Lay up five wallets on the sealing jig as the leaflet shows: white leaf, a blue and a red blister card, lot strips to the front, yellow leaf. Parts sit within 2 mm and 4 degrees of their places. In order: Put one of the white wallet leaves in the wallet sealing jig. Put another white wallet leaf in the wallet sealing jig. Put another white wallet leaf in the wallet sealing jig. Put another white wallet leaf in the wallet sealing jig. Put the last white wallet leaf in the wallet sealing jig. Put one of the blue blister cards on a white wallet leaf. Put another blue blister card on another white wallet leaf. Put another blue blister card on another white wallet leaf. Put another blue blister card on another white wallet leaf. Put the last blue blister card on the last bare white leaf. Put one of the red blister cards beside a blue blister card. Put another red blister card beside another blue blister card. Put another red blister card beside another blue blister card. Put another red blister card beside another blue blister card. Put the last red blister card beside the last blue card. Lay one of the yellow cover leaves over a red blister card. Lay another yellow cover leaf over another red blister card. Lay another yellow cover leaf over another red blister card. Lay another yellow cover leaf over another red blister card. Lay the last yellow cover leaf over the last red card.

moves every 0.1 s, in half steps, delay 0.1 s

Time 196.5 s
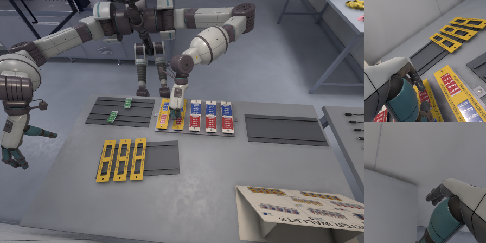C555 R349646322500600500457500410119t521486652i530630654m506630654e297620439 L482669381499600503508497600013t524466634i526419635m509446592e571602483

L411500388492490501500m500500501e409492394
L413502389490490499500e404494400
L413502389490490499500e399498406
L411502388490492499500e393500412
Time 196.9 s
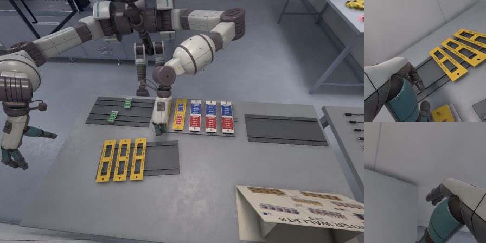C555 R349647321500600500457500410119t521486652i530630654m506630654e297619439 L465668359499600500502500600013t524466634i526419635m509446593e553599461

L411504388490492499500e391508418
L416504392490492499500e393510428
L432512413e407520440
L449518436e430516459
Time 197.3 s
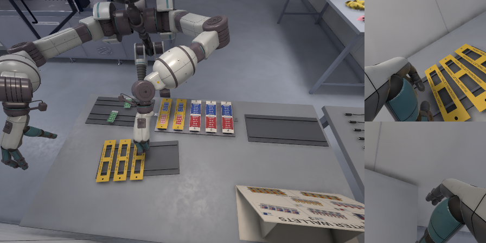C555 R349647321500600500457500410119t521486652i530630654m506630654e297619439 L447669336500600496497504600013t524466634i526418635m509446593e531600444

L476520467e464518477
L492506485
hold
hold
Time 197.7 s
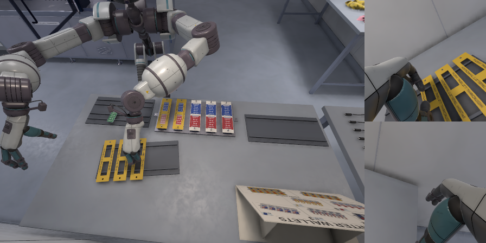C555 R349647321500600500457500410119t521486652i530630654m506630654e297619439 L441672327500600495496505600013t524466634i526418635m509446593e521603439

hold
L500526500
L502552501
L502564501e500526494
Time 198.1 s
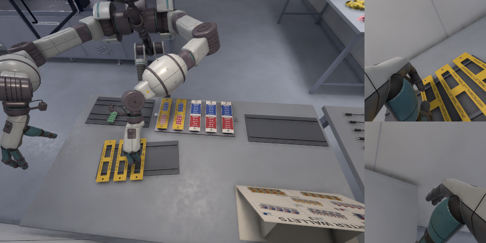C555 R349647321500600500457500410119t521486652i530630654m506630654e297619439 L441672328500600493496506600013t524466634i526418635m509446593e522604439

L501552498
L500530500
hold
L500500500497500500500
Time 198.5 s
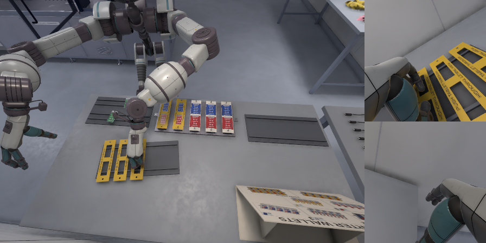C555 R349647321500600500457500410119t521486652i530630654m506630654e297619439 L441683328500600494496506600013t524466634i526418635m509446593e521609438

Lt500498500i500502500
Lt500495500i500505500
Li501505500
Li501505500
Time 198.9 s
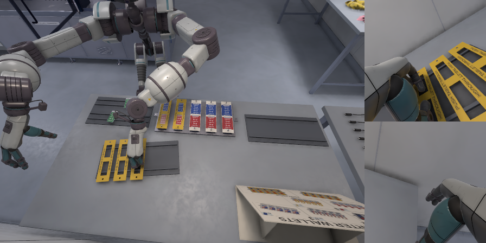C555 R349647321500600500457500410119t521486652i530630654m506630654e297619439 L441683328499600493496507600010t524464634i526421636m509446593e522609438

Li500504500
Lt500499500i500503500
Lt500497500
Lt500500499m500500499
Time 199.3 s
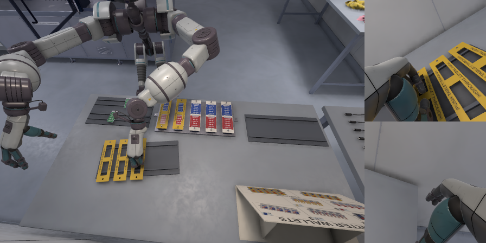C555 R349647321500600500457500410119t521486652i530630654m506630654e297619439 L441683328499600493496507600004t524460634i527426636m509446593e522609438

Li500502499m500500497
Lt500499499i500503499m500500496
hold
Lm500500497
hold
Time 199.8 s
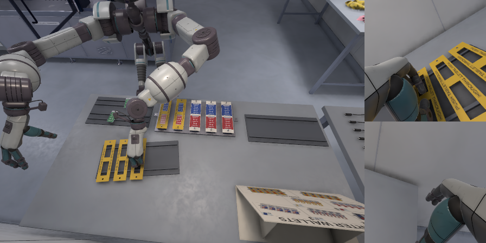C555 R349647321500600500457500410119t521486652i530630654m506630654e297619439 L441683328499600493496507600004t524461633i527427636m509446589e522609438

hold
L500478500
L503454503
Re499500502 L524428518e529460522
L553424540503502500500e557454541
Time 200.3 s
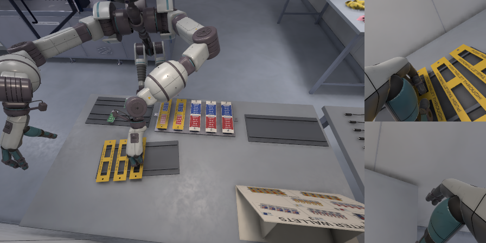C555 R349647321500600500457500410119t521486652i530630654m506630654e297619439 L441679328499600493495507600004t524460633i527427636m509446587e522607438

L586444562503504500500e590462561
L607474578504506501500e611482576
L618494584503506500500e618498584
L619500585506506500500e614502591
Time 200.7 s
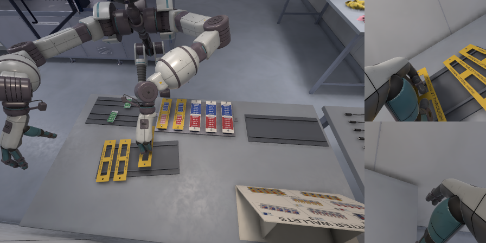C555 R349647321500600500457500410119t521486652i530630654m506630654e297619439 L455668339500600493498507600003t524460633i527427636m509446587e538600449

L616500585506506500500e604504593
L618502587506506500500e602510602
L618502587506506500500e597520605
L618502587506508500500e589522609
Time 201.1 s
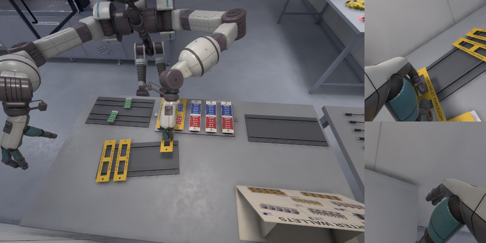C555 R349647321500600500457500410119t521486652i530630654m506630654e297619439 L479668356500600495502505600003t524460633i527427636m509446587e560601468

L616502585e582524614
L616502585504506498500e575524619
L616502585504506498500e567530619
L612508582e558534617
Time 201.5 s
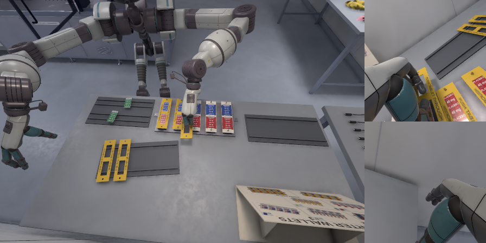C555 R349647321500600500457500410119t521486652i530630654m506630654e297619439 L502668373500600496506504600003t524460633i527427636m509446587e576606491

L591522566504502501500e542534593
L562530547
L530524523503502500500
L512512508
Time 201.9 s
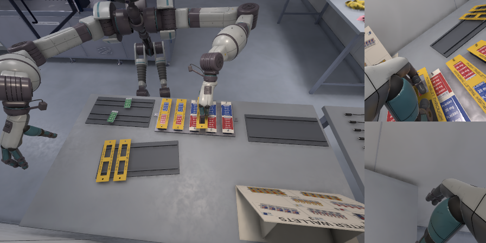C555 R349646321500600500457500410119t521486652i530630654m506630654e297619439 L520671386500600497509503600003t524460633i527427636m509446587e586612510

hold
hold
hold
L475500502499498510500
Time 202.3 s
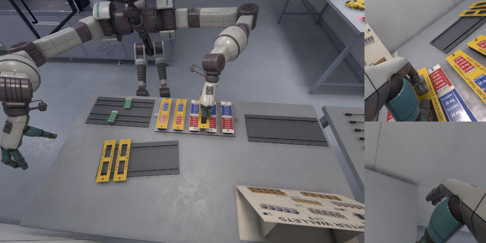C555 R349647321500600500457500410119t521486652i530630654m506630654e297619439 L521673387500600498509502600003t524460633i527427636m509446587e586613511

L451504503499498520500
L442512503499498523500
L455518504499498517500
L475512502498500512500
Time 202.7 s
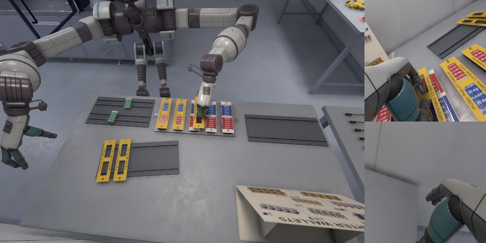C555 R349647321500600500457500410119t521486652i530630654m506630654e297619439 L513674387491600498508503600003t524460633i527427636m509446587e586615511

L492504501
hold
L500500500
hold
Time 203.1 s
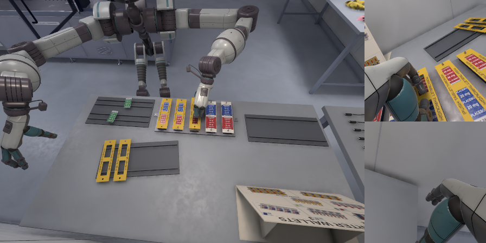C555 R349647321500600500457500410119t521486652i530630654m506630654e297619439 L510675388486599497508504600003t524460633i527427636m509446587e586616510

hold
L500504500
L500510500502498501500
L500512500
L500510500
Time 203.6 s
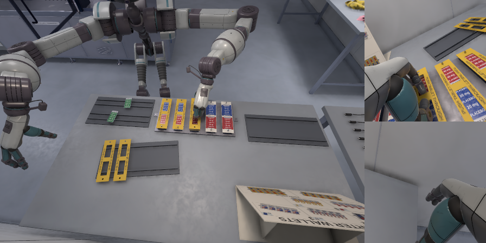C555 R349647321500600500457500410119t521486652i530630654m506630654e297619439 L510676388485599497507504600003t524460633i527427636m509446587e586616510

L500508500e498496499
L500510500e498492499
L500508500e500498500
L500506500i500502499
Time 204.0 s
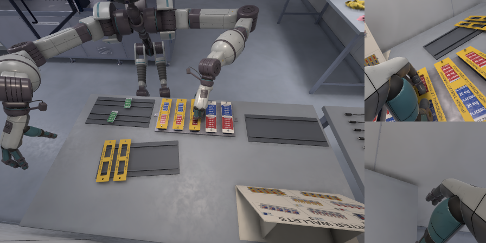C555 R349647321500600500457500410119t521486652i530630654m506630654e297619439 L510678388485599497507504600003t524460633i527427636m509446587e586615510

Lt500499500i500501500
Lt500501500i500499500
hold
Lt500502500i500498500
